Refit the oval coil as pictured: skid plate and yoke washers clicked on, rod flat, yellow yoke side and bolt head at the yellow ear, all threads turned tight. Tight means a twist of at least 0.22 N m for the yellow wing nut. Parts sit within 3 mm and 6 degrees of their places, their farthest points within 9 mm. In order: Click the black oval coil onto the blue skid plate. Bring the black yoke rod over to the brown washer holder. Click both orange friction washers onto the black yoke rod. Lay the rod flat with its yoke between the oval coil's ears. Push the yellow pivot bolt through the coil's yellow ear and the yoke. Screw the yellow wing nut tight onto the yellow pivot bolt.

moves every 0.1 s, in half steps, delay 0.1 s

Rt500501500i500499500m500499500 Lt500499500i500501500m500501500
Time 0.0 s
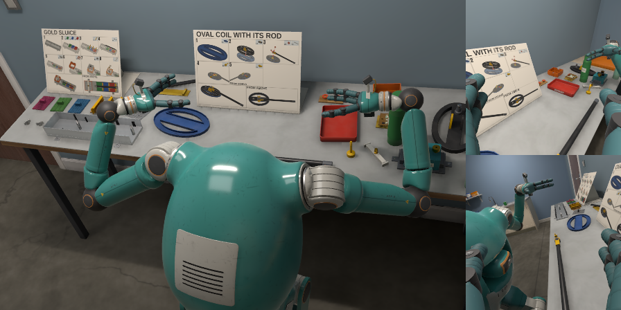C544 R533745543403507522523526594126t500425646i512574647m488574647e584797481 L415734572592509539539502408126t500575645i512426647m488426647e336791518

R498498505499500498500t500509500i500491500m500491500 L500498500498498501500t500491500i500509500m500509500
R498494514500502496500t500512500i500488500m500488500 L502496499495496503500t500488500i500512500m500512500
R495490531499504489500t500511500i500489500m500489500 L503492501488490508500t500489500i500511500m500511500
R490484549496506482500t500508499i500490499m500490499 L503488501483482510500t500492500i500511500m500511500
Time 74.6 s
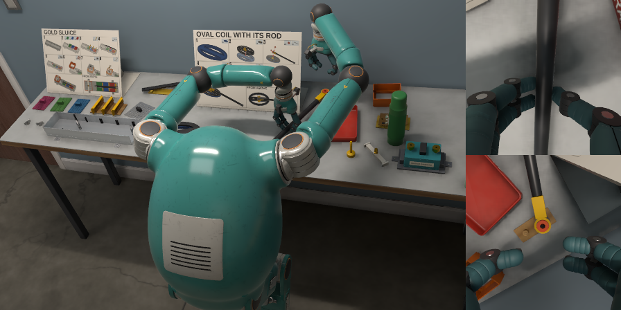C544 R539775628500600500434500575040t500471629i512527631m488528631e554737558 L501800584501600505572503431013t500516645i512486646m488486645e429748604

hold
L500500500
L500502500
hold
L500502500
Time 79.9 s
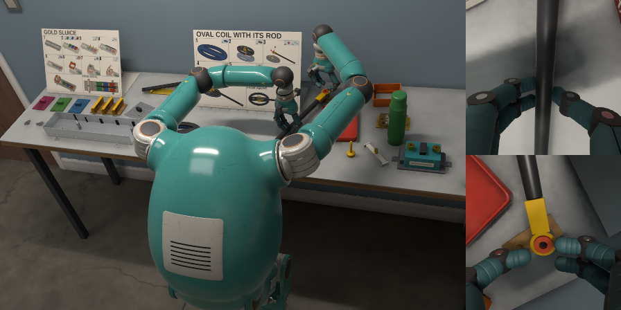C544 R540795628500600500434500575021t500479630i512517630m488518630e557747556 L502801584500600505572503431013t500516645i512486646m488486645e430748604

R500510500t500504500i500496500m500495500
R500514500t500504500i500496500m500495500
R500516500t500504500i500495500m500495500
R500518500t500504500m500495500
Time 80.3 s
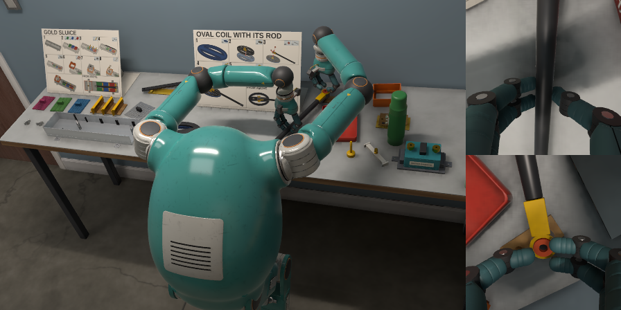C544 R540798628500600500434500575011t500484630i512513630m488512631e558748556 L502801584500600505572503431013t500516645i512486646m488486645e430748604

R500518500t500504500i500495500m500495500
R502518499t500504499i500495500m500495500
R504524498t500504500m500495500
R504528498i500496501
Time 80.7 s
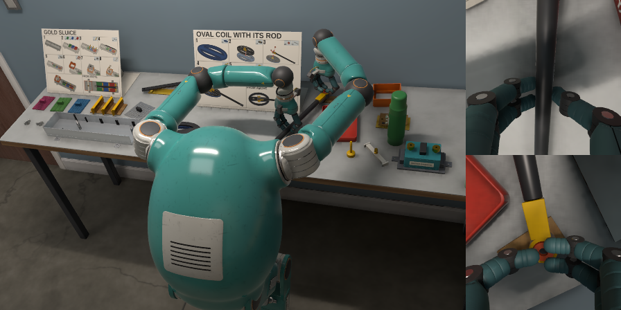C544 R540799628500600501434499575002t500488628i512507630m488507630e558749556 L502801584500600505572503431013t500516645i512486646m488486645e430748604

R505536497t500499501i500501501m500501501
R506540495t500504498i500496498m500496498
R506540495t500510495i500492496m500492496 L502502499
R506540495t500514492i500488494m500488494
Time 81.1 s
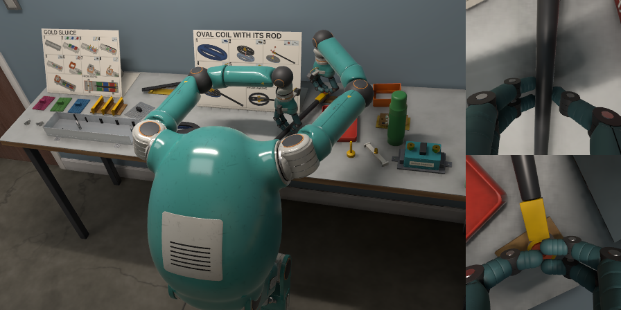C544 R540800629500600502434499575000t500493624i512503625m488502625e558750556 L502801584501600505572503431013t500516645i512486646m488486645e430749604

Rt500511495i500491497m500491497
Ri500492499
hold
Rm500493500
R511536495
R511540495
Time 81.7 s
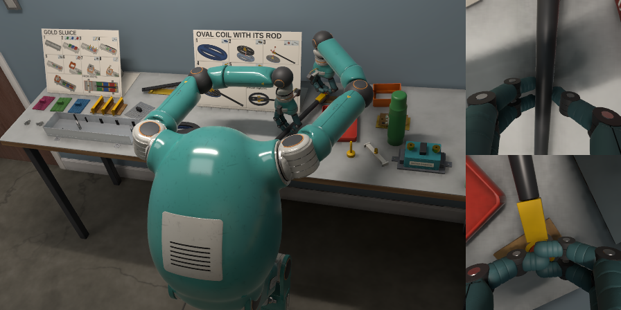C544 R540801629500600501434499575000t500497622i512499623m488499623e558750556 L501801583500600505572503431013t500516645i512486646m488486645e430749604

Rt500508497
hold
Lt500472485i500522490m500525487
hold
R509538496
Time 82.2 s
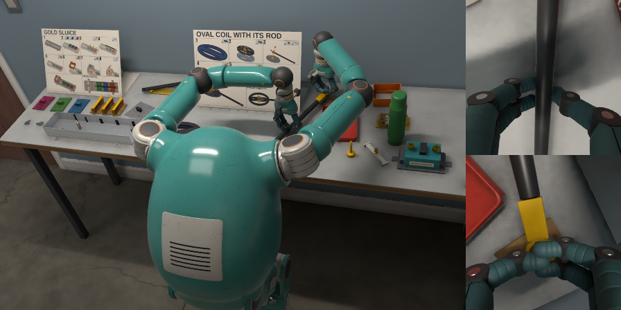C544 R540801629500600502434499575000t500497622i512499623m488498623e558750556 L501801583500600505572503431013t500516645i512486646m488486645e430749604

R509530496
R507520497
R505504497i500494500
R504486498 L502498504
R501468502t500501499i500501501m500501501 L502492504
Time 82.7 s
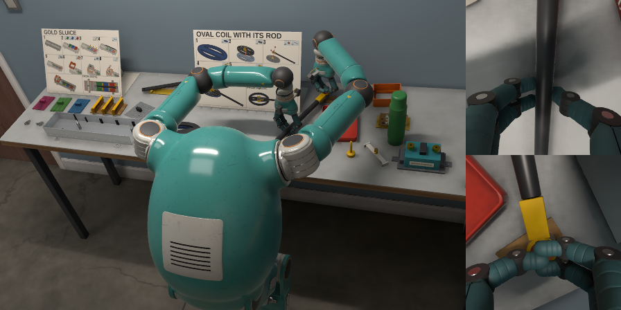C544 R540800628500600500434500575000t500496625i512500626m488499626e558750556 L502801584500600505572503431013t500516645i512486646m488486645e430749604

R496450502t500487503i500517503m500517503 L500484500
R497434499t500479504i500523503m500523503 L500474500
R500424500t500479504i500520503m500520503e494456501 L501470497
R500426500t500484504i500516502m500517502 L502470490
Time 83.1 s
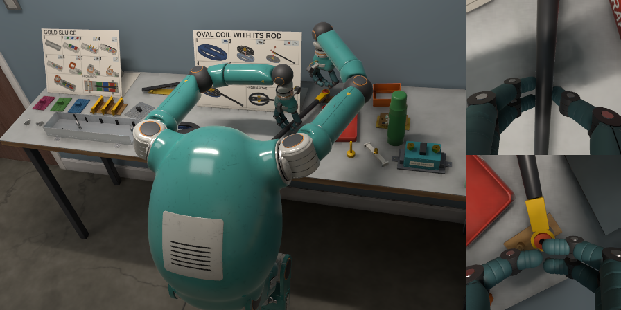C544 R540788628500600500434500575016t500482628i512516629m488515629e556742557 L502797584500600505572503431013t500516645i512486646m488486645e430746603

R500438500t500492502m500510501 L503476479
R498454501t500496501 L505480464
R500474500 L506486457
R500488500t500500499 L505490464
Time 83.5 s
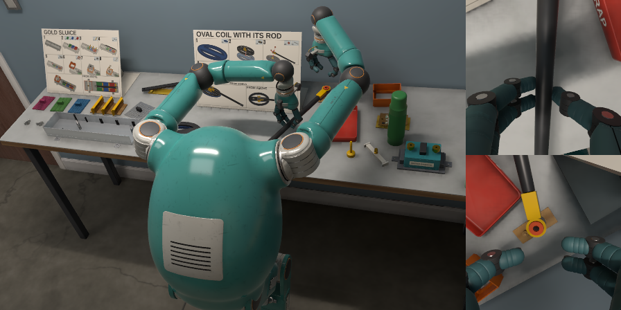C544 R540776628500600500434500575039t500471631i512527631m488527631e555737558 L503792578500600505572503431013t500516645i512486646m488486645e433743602

Ri500501500 L505494478
L501498488
hold
hold
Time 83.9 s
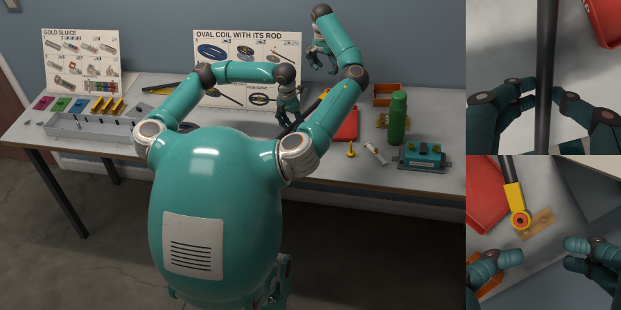C544 R540775628500600500434500575040t500471630i512528631m488528631e554737558 L503791574500600505572503431013t500516645i512486646m488486645e434743601

L501500502
hold
Rt500495506i500505506m500505506
Rt500484513i500520514m500520514
